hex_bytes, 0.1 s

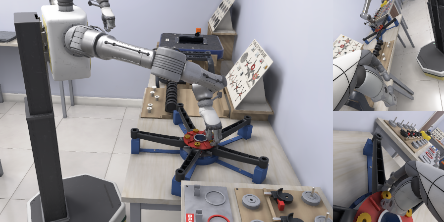R 222 748 1188, 0 100 0, 33 0 -94, 15, tips 16 35 134, 27 65 136, 7 66 135, -11 46 60. L -361 528 2119, 0 100 0, -54 0 84, 4, tips 17 -36 122, 19 -66 124, 7 -47 80, -11 -43 71. Base. Camera 1620, 2 46 89, 100 -4 0

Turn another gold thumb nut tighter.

7F8801800800800800FEC8007F380D800800800800800800800800800800800800800800800F6F800800800800800800800800800800800800800800800
